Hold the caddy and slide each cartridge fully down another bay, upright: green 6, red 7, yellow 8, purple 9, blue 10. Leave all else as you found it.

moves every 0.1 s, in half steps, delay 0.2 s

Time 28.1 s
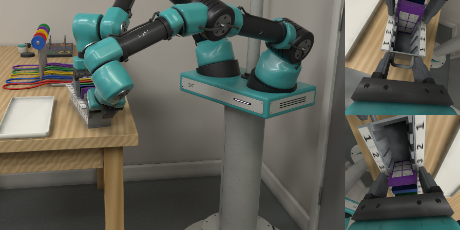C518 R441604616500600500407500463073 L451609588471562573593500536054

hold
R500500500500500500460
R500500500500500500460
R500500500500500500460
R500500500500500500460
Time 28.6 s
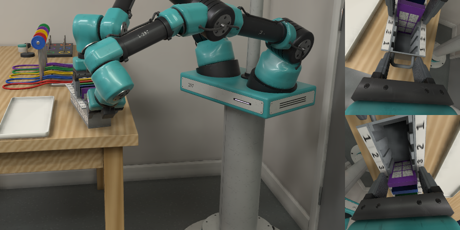C518 R441605615500600500407500463072 L451609588471562573593500536054

R500500500500500500490
R500500500500500500490
R500492500500500500490
R500482500
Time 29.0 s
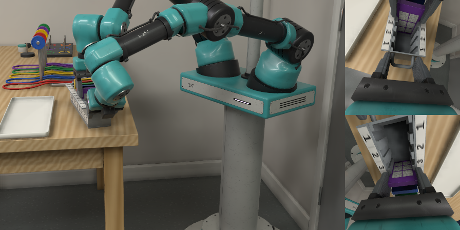C518 R441605615500600500407500463059 L451609588471562573593500536054

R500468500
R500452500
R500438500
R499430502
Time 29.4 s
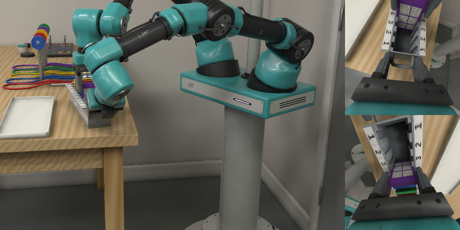C518 R441599615500600500407500463059 L451609588471562573593500536054

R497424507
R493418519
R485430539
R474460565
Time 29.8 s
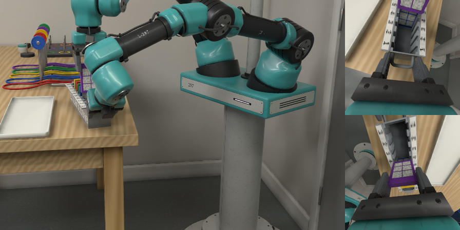C518 R440583617500600500407500463059 L451609588471562573593500536054

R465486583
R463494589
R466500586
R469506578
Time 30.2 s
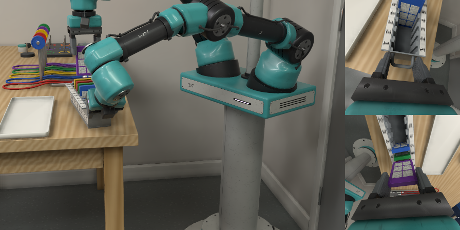C518 R434576632500600500407500463059 L451609588471562573593500536054

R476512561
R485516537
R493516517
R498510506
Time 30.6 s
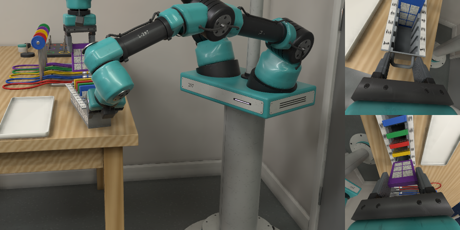C518 R428577647500600500407500463059 L451609588471562573593500536054

hold
hold
R502520501
R502538501500502500500
